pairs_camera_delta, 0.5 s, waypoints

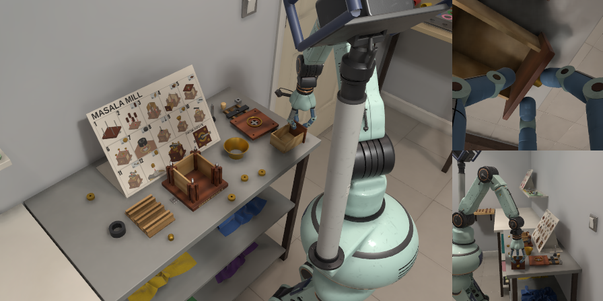R 270 -101 1548, -2 72 69, 76 -43 48, 29, tips 0 -23 147, 20 12 146, -20 11 147. Base. Camera 1049, 2 -73 -68

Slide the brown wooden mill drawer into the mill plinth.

grip=-17 thumb thumb_x=+0 thumb_y=+10 thumb_z=+0 index index_x=-7 index_y=-4 index_z=+0 middle middle_x=+8 middle_y=-5 middle_z=+0
